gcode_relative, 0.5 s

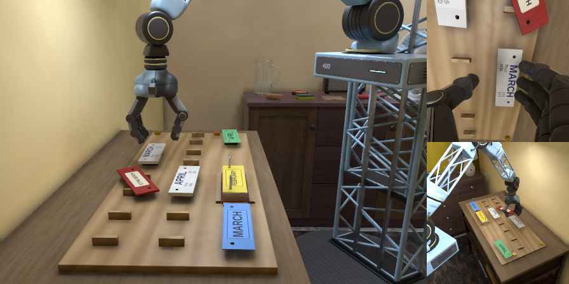R 746 -64 106, 0 -1 -100, 90 -43 0, 65, tips 0 -45 176, 30 43 178, 0 43 178, -30 43 178. Base. Camera 1015 879 367, -40 -87 -28, -91 42 0

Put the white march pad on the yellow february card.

G91 G1 X12.5 Y-29.3 Z-29.8 A0.4 B-0.1 C0.4 S66.0
